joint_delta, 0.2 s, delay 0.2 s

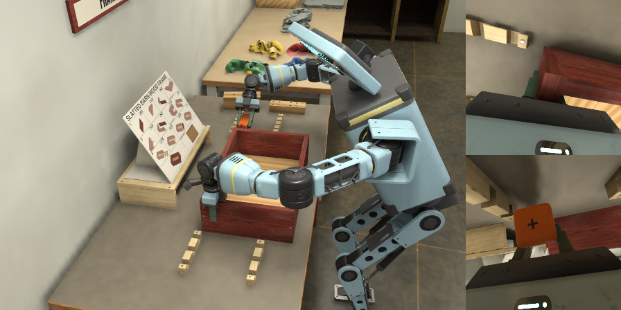R joints 97 65 -77 77 134 -67 94, 556 -347 74, 13 77 -62, -99 15 -2, 42. L joints 121 41 -99 77 -88 82 28, 609 292 72, 1 0 -100, -14 -99 0, 19. Torso joints 369. Base. Camera 390 1494 1117, 10 -83 -55, -99 -10 -3

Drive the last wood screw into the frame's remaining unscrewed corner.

R499489498509504509516490 L501493499503500499508481 B500500500
